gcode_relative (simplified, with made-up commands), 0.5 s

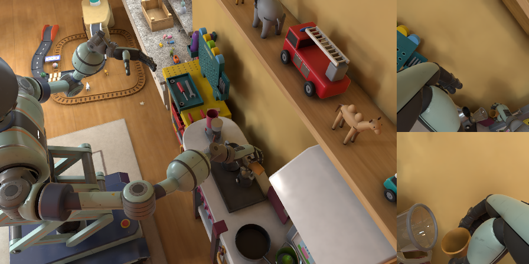R 832 -253 220, 43 -44 -79, 89 36 28, 35, tips 15 20 124, 24 71 126, 6 70 125, -10 42 56. L 524 205 429, 18 -95 -25, -96 -23 17, 96, tips 15 12 123, 21 -106 124, 4 -106 125, -13 -107 122. Camera 407 -784 1318, 20 56 -80, 94 -35 0

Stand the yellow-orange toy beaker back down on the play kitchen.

T1 G91 G1 X-26.0 Y-20.7 Z-8.3 A17.9 B0.5 C-7.4 S20.7
